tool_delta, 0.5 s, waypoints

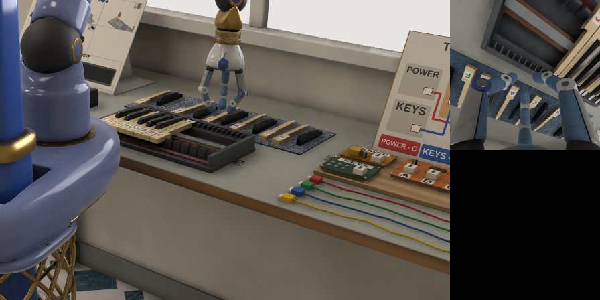R 20 525 1676, -3 100 -6, -83 1 56, 32, tips 0 -24 147, 21 12 147, -21 12 147. Base. Camera 611, 2 35 94, 100 -5 0

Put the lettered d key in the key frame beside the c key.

R362428512500493501499t500499500i500501500m500500500 B500500500
